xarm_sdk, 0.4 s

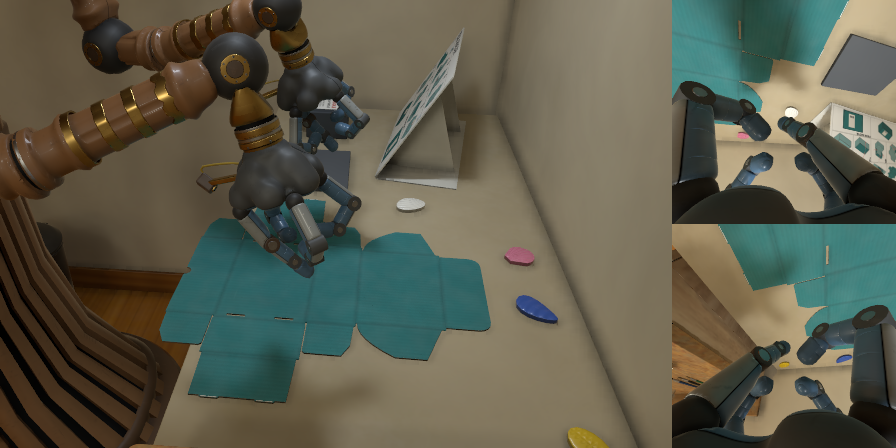R 592 -339 180, 32 -19 -93, 88 42 21, 15, tips 0 0 179, 34 0 132, 0 34 132, -34 0 133. L 636 63 181, 35 12 -93, -77 60 -22, 15, tips 0 0 179, 34 0 132, 0 -34 132, -34 0 132. Base. Camera 602 -1043 689, 4 85 -53, 100 -2 3
right.set_servo_cartesian([592.2, -339.5, 180.2, 167.1, 17.8, 111.7])
right.set_gripper_position(65)
right.move_thumb(0.0, 0.0, 178.5)
right.move_index(34.4, -0.1, 131.9)
right.move_middle(0.1, 34.4, 131.9)
right.move_ring(-34.0, 0.0, 132.5)
left.set_servo_cartesian([636.2, 63.2, 181.4, -166.9, 17.6, -123.9])
left.set_gripper_position(65)
left.move_thumb(0.0, 0.4, 178.7)
left.move_index(34.2, 0.1, 131.7)
left.move_middle(0.1, -34.2, 132.2)
left.move_ring(-34.2, 0.0, 132.2)
base.move(0.0, 0.0, 0.0)

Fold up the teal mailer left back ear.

right.set_servo_cartesian([592.0, -340.4, 141.7, 167.1, 17.8, 111.7])
right.move_thumb(0.0, -0.9, 178.6)
right.move_index(34.3, -0.2, 131.5)
right.move_middle(0.1, 34.5, 131.8)
right.move_ring(-34.1, 0.0, 132.4)
left.set_servo_cartesian([636.0, 62.5, 143.2, -166.9, 17.6, -123.9])
left.set_gripper_position(66)
left.move_index(34.4, 0.1, 131.6)
left.move_middle(0.2, -34.4, 132.1)
left.move_ring(-34.5, -0.4, 131.6)
base.move(0.0, 0.1, 0.0)
